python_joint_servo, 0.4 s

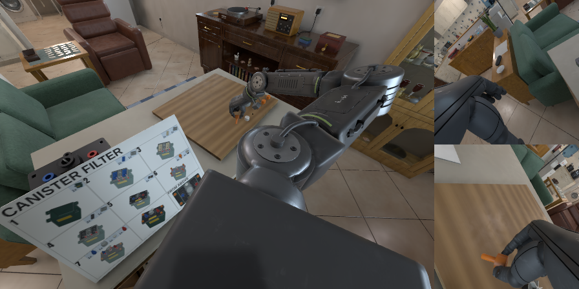R joints 85 121 -107 100 107 -40 -42, 256 -606 912, -8 -10 -99, 98 14 -10, 8, tips 13 24 104, 13 51 105, 6 38 53, -8 34 48, -18 34 44. L joints -20 136 38 104 109 -59 44, 514 242 1244, 0 0 -100, -100 0 0, 81, tips 13 10 103, 18 -89 104, 3 -90 105, -11 -90 102, -24 -88 86. Torso joints 741. Base. Head -63 52. Camera 86 -69 1405, 28 -55 -78, -89 -45 0
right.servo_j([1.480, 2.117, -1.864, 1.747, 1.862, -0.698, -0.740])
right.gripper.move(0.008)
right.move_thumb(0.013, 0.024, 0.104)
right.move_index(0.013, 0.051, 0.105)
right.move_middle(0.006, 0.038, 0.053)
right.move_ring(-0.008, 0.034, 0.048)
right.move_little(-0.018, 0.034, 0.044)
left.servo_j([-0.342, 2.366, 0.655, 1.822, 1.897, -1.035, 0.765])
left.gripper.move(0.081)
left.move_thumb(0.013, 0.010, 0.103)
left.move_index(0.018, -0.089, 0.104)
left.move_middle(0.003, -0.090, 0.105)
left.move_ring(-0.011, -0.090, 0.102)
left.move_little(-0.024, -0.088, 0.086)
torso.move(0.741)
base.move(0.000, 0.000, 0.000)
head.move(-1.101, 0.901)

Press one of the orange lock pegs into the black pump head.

right.servo_j([1.371, 2.177, -1.870, 1.848, 1.296, -0.422, -0.341])
right.gripper.move(0.000)
right.move_thumb(0.016, 0.050, 0.094)
right.move_index(0.018, 0.026, 0.093)
right.move_ring(-0.008, 0.035, 0.048)
head.move(-1.099, 0.901)
